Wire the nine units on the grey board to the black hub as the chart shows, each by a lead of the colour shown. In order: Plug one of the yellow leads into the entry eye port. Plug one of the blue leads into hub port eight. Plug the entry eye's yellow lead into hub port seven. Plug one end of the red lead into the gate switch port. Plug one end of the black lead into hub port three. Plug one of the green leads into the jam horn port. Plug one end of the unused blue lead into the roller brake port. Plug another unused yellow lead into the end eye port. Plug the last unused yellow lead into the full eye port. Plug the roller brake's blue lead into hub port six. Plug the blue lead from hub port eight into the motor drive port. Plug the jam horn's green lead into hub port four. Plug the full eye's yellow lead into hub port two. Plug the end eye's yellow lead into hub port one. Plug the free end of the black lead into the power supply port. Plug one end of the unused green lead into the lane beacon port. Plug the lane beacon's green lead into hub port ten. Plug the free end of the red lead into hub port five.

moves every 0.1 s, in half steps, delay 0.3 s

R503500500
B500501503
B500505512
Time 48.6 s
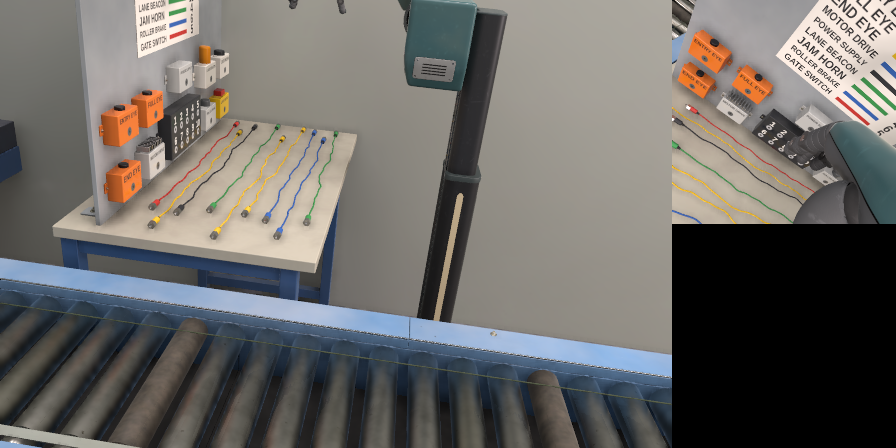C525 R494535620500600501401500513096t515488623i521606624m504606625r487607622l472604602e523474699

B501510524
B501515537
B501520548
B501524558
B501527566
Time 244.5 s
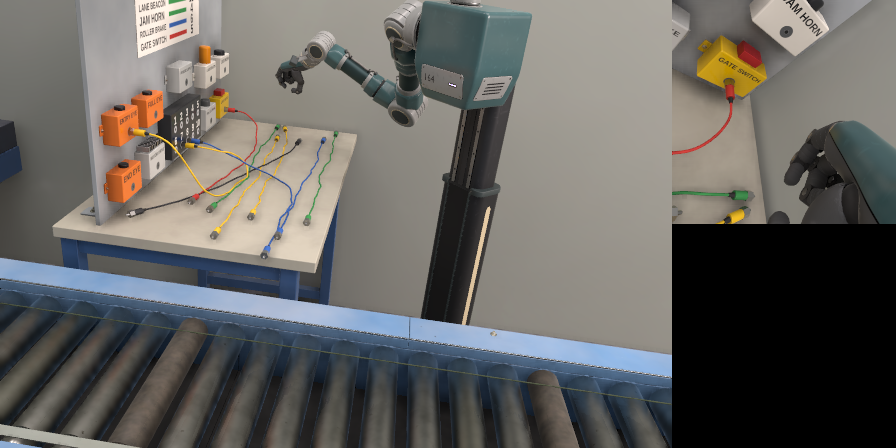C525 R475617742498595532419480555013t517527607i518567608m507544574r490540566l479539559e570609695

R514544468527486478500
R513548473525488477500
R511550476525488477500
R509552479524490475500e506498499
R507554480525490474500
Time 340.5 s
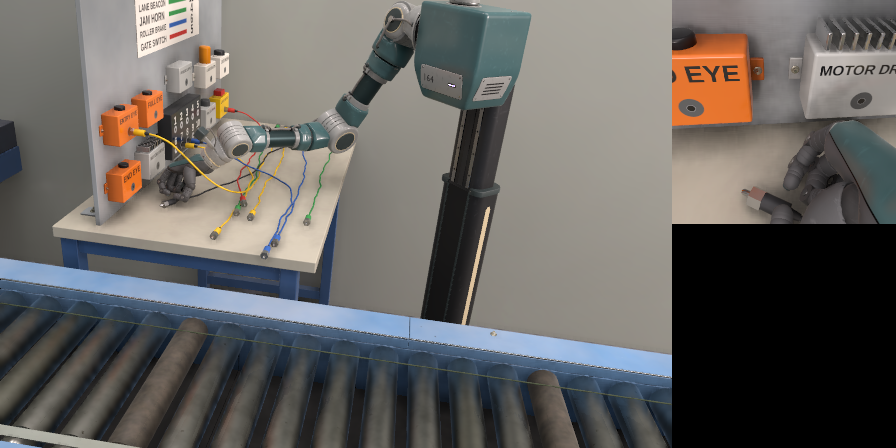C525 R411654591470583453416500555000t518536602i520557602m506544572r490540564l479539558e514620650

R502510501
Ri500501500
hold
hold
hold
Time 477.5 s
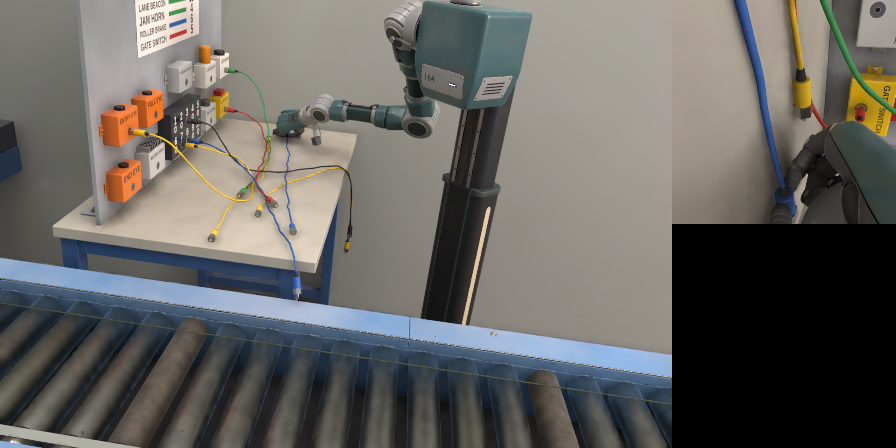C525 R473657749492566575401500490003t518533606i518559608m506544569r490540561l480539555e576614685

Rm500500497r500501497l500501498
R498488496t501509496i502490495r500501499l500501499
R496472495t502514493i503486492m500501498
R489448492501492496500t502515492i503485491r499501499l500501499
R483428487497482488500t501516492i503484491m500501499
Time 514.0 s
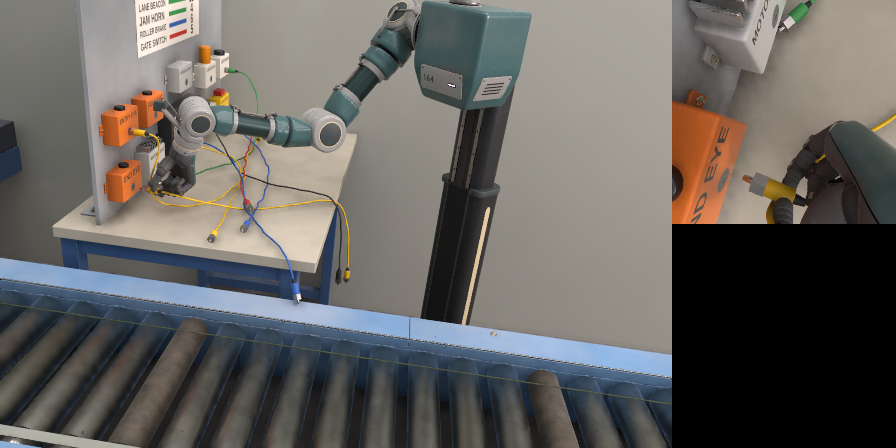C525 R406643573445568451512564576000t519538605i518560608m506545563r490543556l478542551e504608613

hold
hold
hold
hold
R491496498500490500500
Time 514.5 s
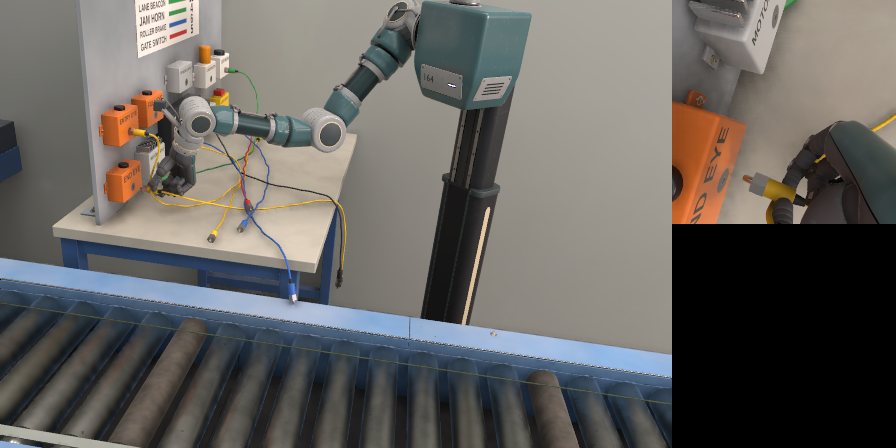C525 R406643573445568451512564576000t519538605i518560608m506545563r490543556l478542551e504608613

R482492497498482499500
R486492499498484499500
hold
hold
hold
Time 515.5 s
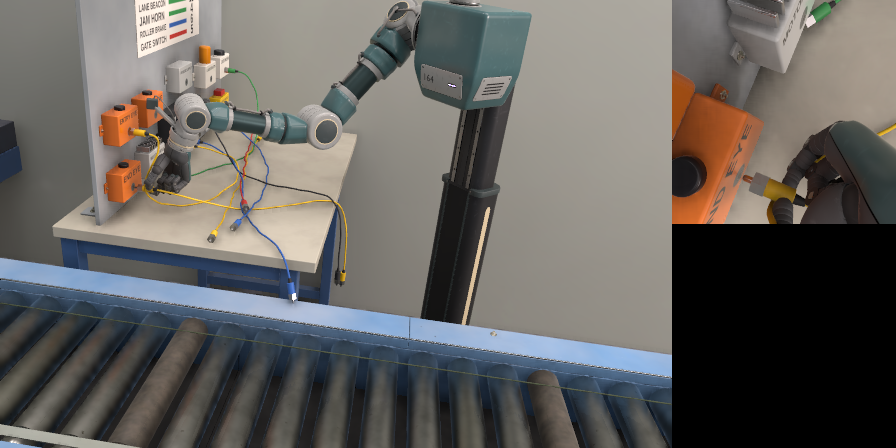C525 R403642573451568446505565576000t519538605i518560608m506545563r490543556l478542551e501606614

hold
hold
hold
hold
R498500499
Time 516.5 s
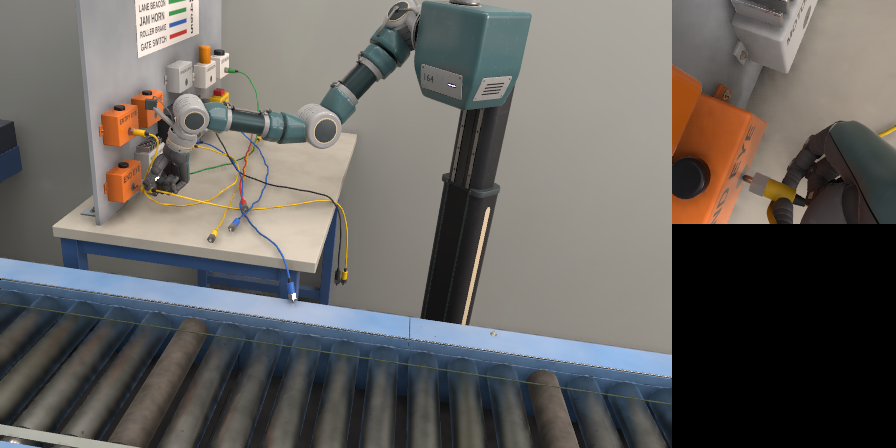C525 R402642573451568446505565576000t518538605i518560608m506545563r490543556l478542551e500605613

hold
hold
hold
hold
R493496502
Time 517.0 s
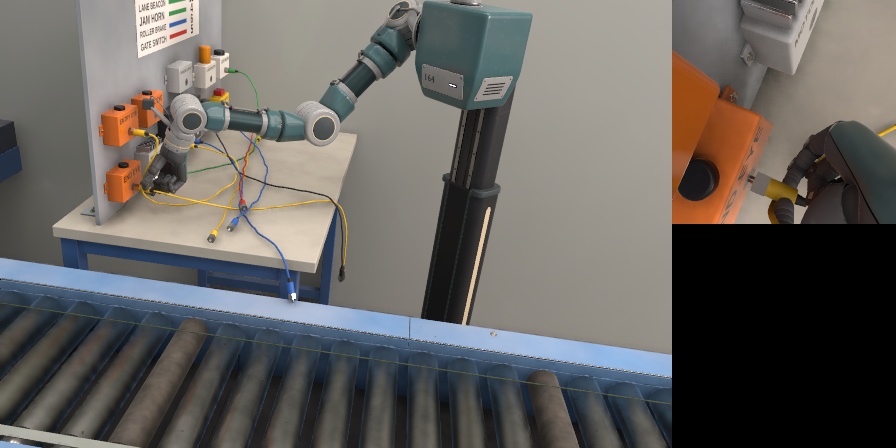C525 R401642573450568446505564577000t518538605i518560608m506545563r490543556l478542551e499604613

R490496503
R488496503
R488498503499500502500
R486496502
R484494501
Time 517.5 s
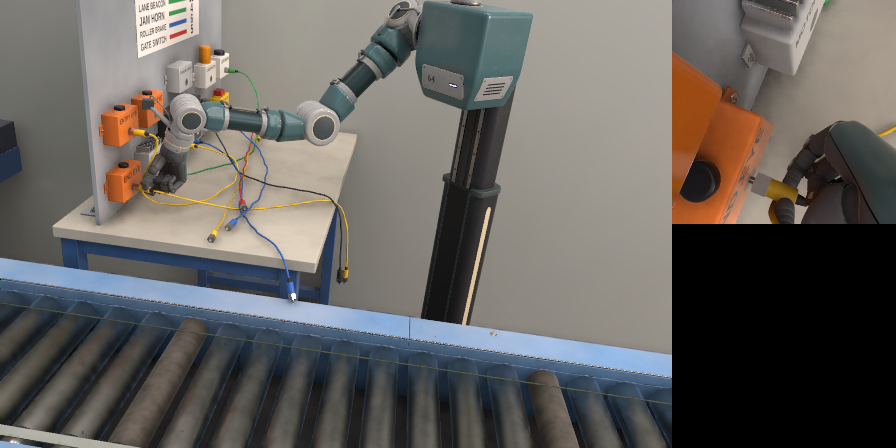C525 R401642573450568446505564577000t517538605i518560608m506545563r490543556l478542551e499604613

R486494502
R488496503
hold
R489496502
hold
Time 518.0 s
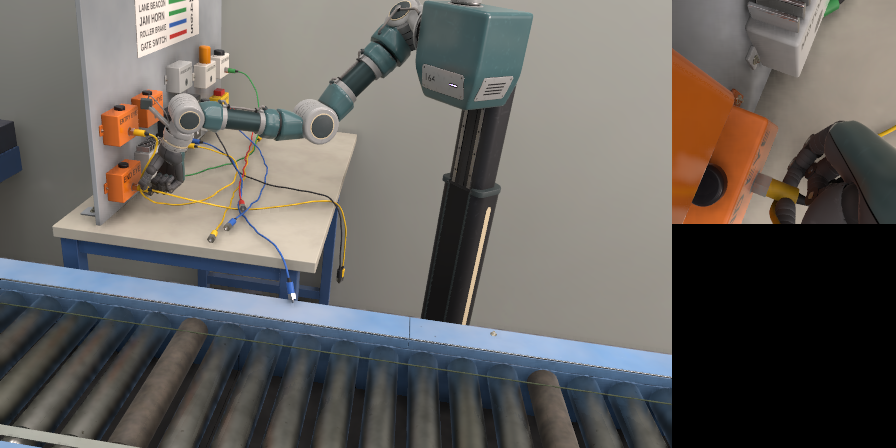C525 R400642573450568446505564576000t517538604i518561607m506545563r490543556l478542551e498603613

hold
Rt505526480
Ri507470478
R493500502t504521486i506473482m500499502r500499501l500500501
R499502504t503508495i503486493m500499505r500497503
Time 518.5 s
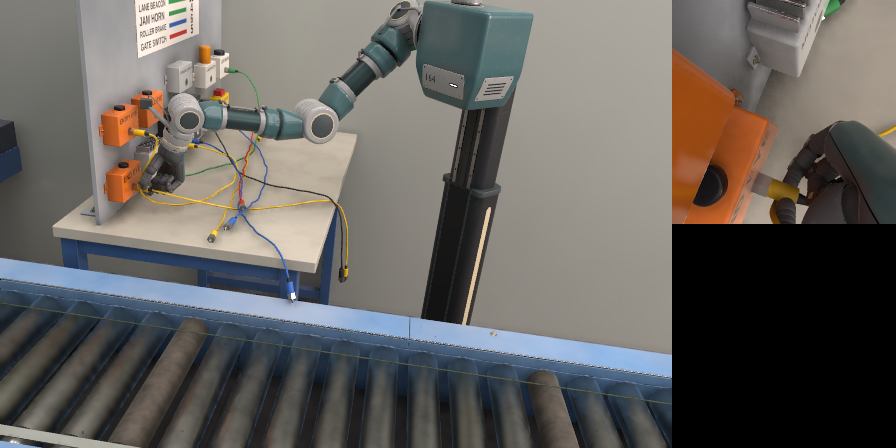C525 R400642573450568446506564576000t517538604i518561607m506545563r490543556l478542551e498603613

R502504504t501495502i500500499m500498510r500498508l501497506
Rt500492503i499504500r500499505l501498507
Rt500493503i498506500m500500506r500500503
R504498501t500494501i498504501r500500502l500500503
R515492504i499501501m500500502
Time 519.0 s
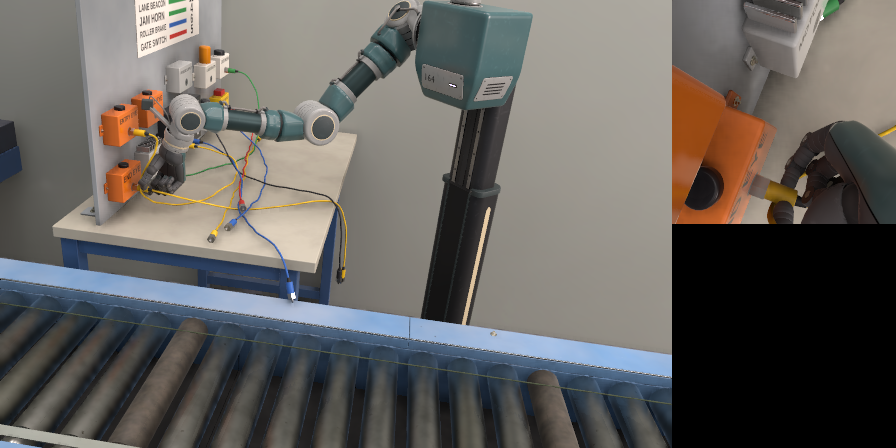C525 R400643574450568446505565576004t517533606i519561607m506543572r490541562l479539556e498604613

R521486506r500500502
R525478514t500501500i500499500r500500502e508514516
R525470519t500502500e505516526
R519478517t500503500e501510521
Re498502509
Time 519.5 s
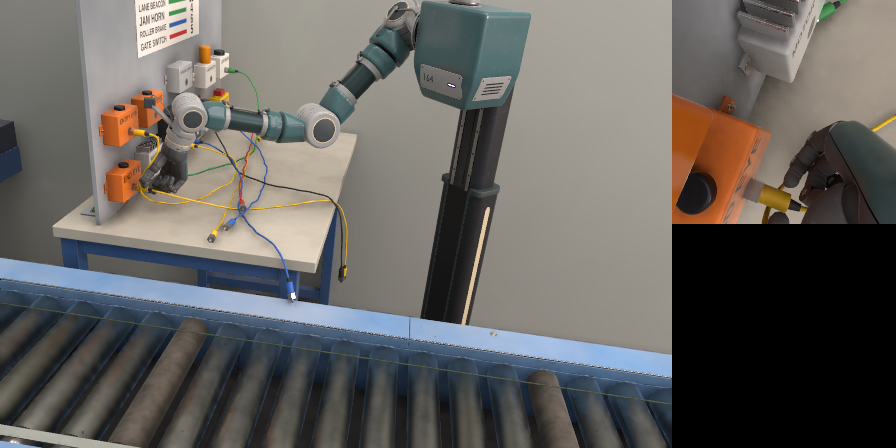C525 R402641575450568446505565576012t517527607i517565608m506543574r490540565l478539559e500607615

hold
hold
hold
hold
hold
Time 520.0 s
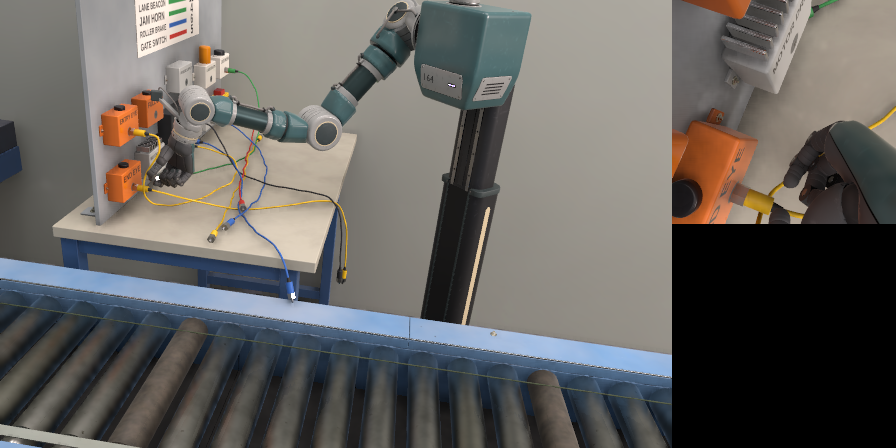C525 R404638577450568446505564576009t517530607i517564608m506543574r490540566l478539559e501608618

hold
hold
hold
hold
hold
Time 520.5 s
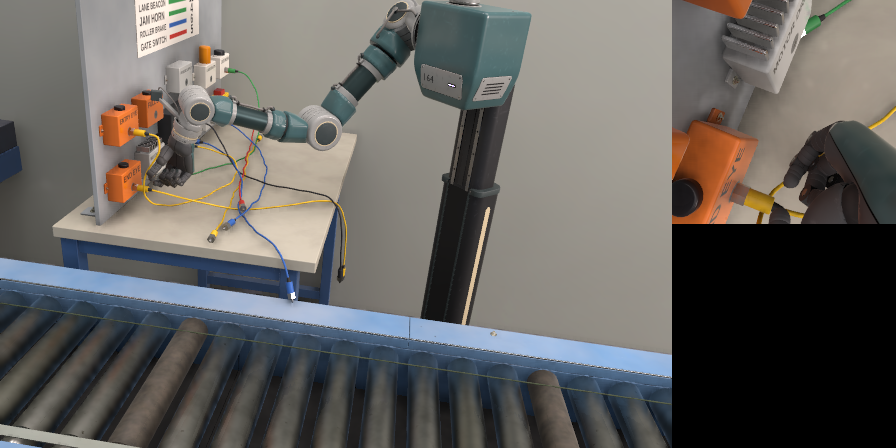C525 R404638577450568446505564576009t517530607i517564608m506543574r490540566l478539559e501608618

hold
hold
hold
hold
hold
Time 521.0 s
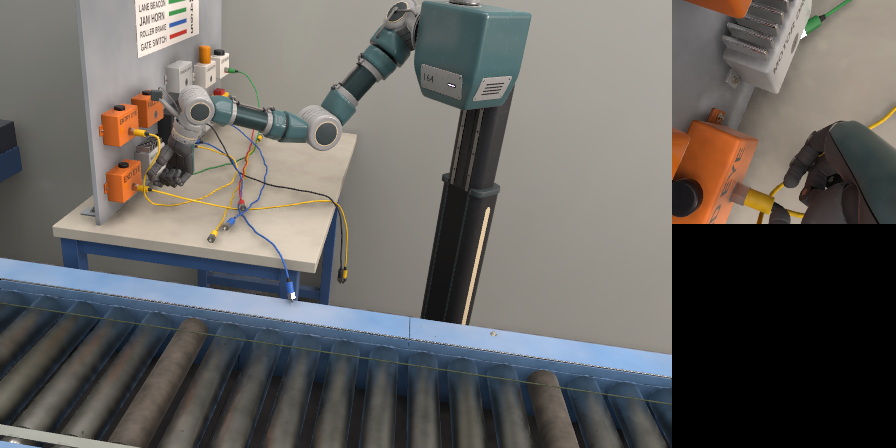C525 R404638577450568446505564576009t517530607i517564608m506543574r490540566l478539559e501608618

hold
hold
hold
hold
hold
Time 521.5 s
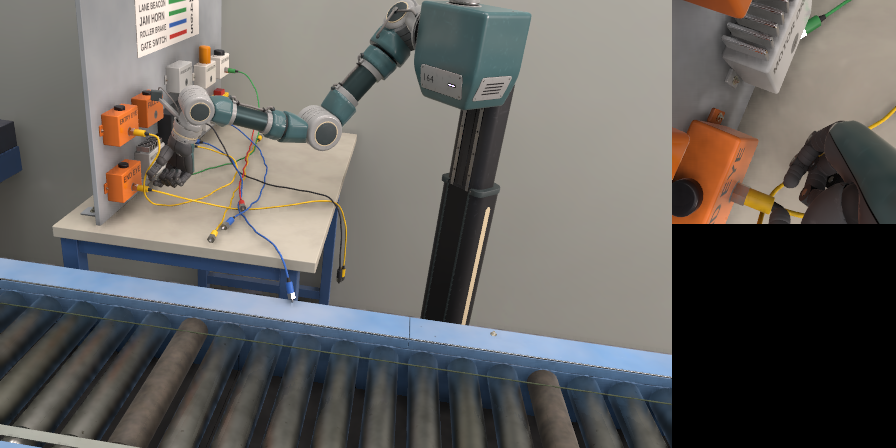C525 R404638577450568446505564576009t517530607i517564608m506543574r490540566l478539559e501608618

hold
hold
hold
hold
hold
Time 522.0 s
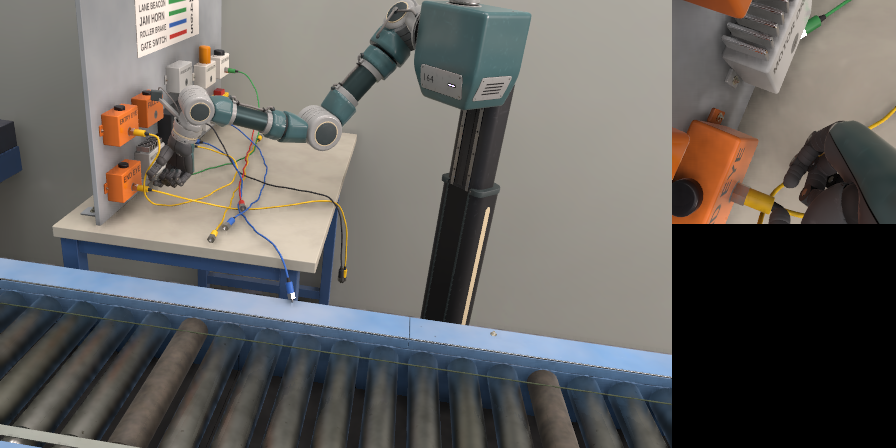C525 R404638577450568446505564576009t517530607i517564608m506543574r490540566l478539559e501608618

hold
hold
hold
hold
hold
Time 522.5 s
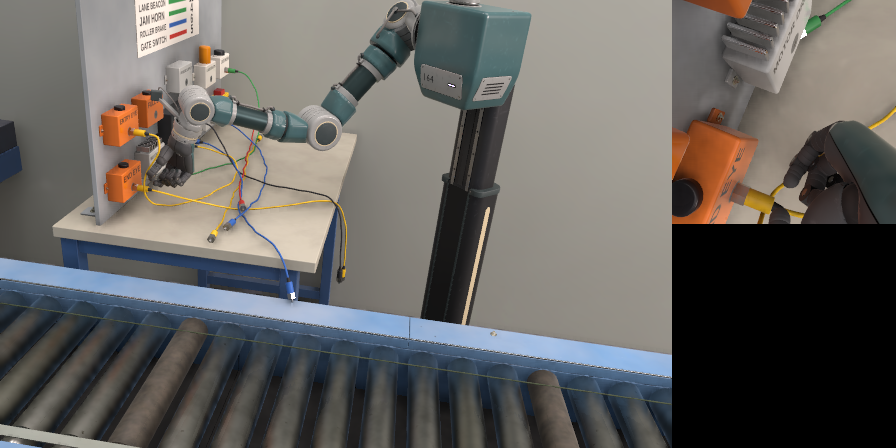C525 R404638577450568446505564576009t517530607i517564608m506543574r490540566l478539559e501608618

hold
hold
hold
hold
hold
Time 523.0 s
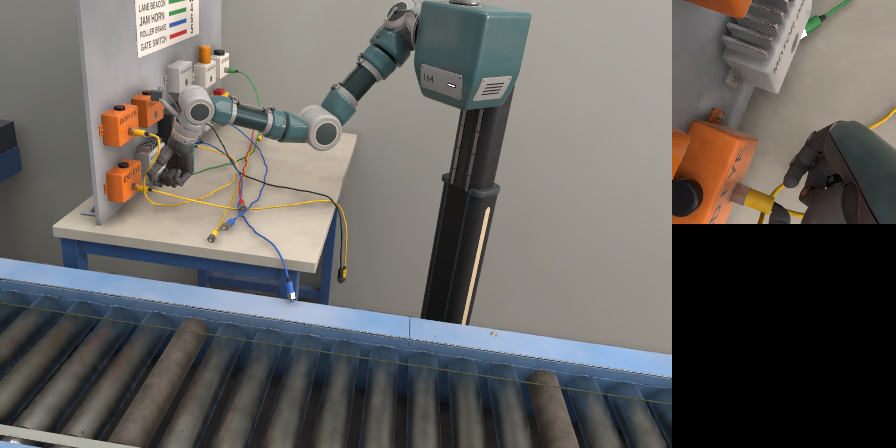C525 R404638577450568446505564576009t517530607i517564608m506543574r490540566l478539559e501608618

hold
hold
hold
hold
hold
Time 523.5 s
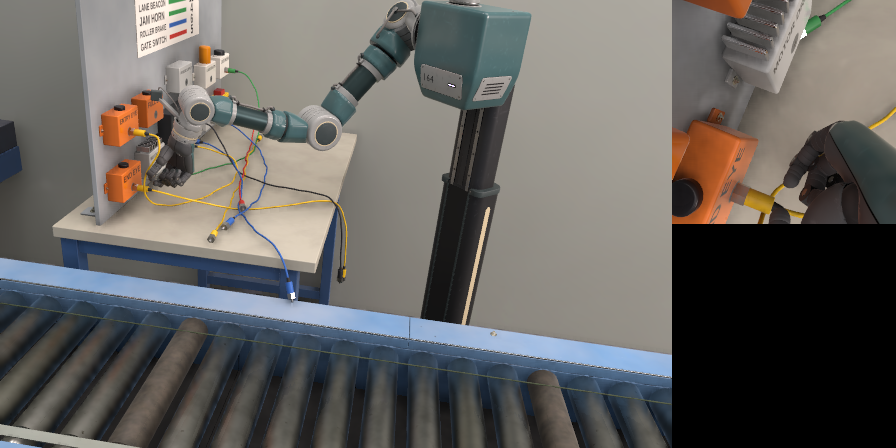C525 R404638577450568446505564576009t517530607i517564608m506543574r490540566l478539559e501608618

R506496502t500498500i500501500
R516484509502498501500t500497500i500502500e501508518
R529470515504494505500e502516540
R548454516507486513500e510524563
R566448510513480520500e519528567
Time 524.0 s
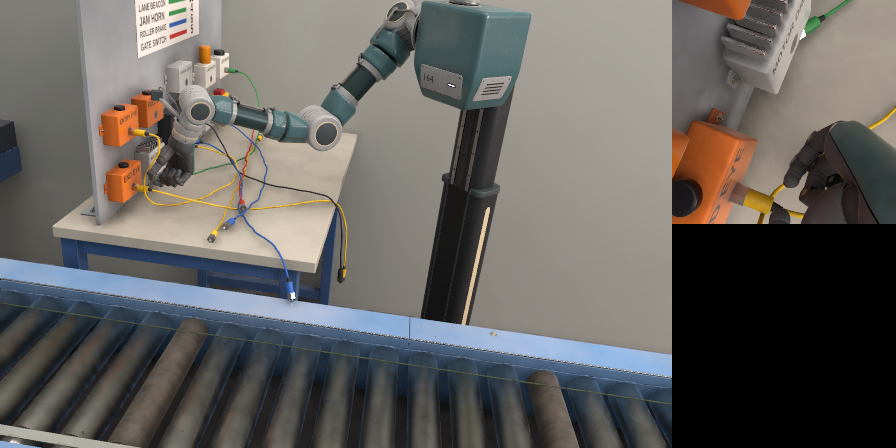C525 R405637578450568446504564577011t517529607i518565608m506543574r490540566l478539559e502609619

R577448498516474522500e531530551
R581450489517472521500e537530531
R578454484518470519500
R572458482518468519500
R566466480518468516500
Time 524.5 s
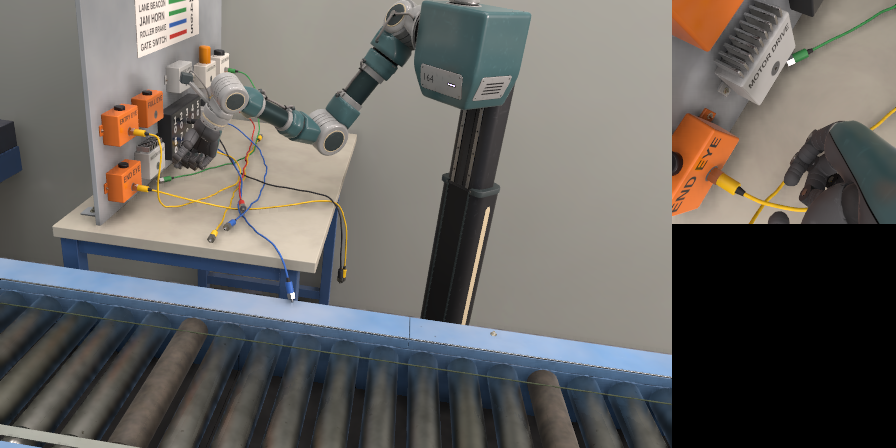C525 R421625579449566444481554582013t517527607i517566608m506543574r490540566l478539559e508617633

R561472476516468515500
R553480470516466512500
R545490467514466511500
R534500465514466511500
R525510464514464511500e490494523
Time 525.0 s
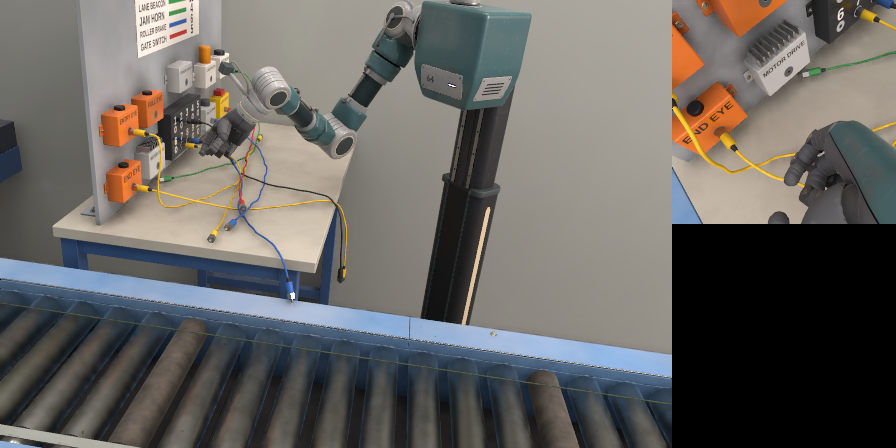C525 R438617573456568441450536579013t517527607i517566608m506543574r490540566l478539559e512619639

R518520466514464508500e488492526
R512528471514464508500
R508534476514464508500
R505538481511464508500
R501540486511462508500
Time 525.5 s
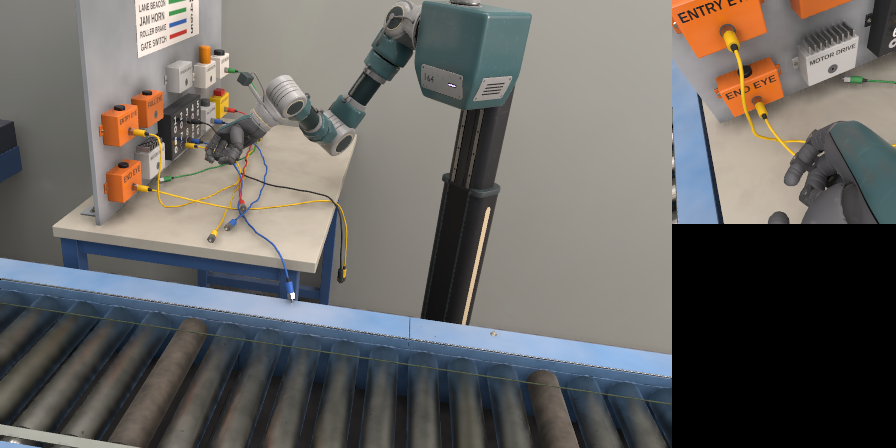C525 R444620565469573439425521563013t517527607i517566608m506543574r490540566l478539559e510618645

R500540487511462508500
R497540490512464507500
R499540492511464506500e482482537
R499540492510462507500e479480537
R500538493508462509500
